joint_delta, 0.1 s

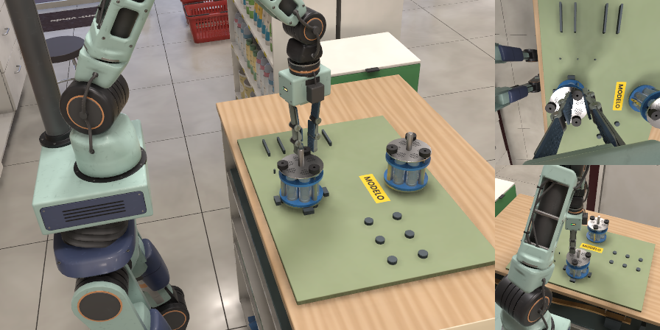R joints 20 24 27 116 -16 43 -90, 455 19 135, 0 0 -100, 96 28 0, 24. Torso joints 437. Base. Camera 148 -1032 832, 13 82 -56, 98 -20 -7

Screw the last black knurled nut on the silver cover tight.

R478496473500517498595491 B500500500
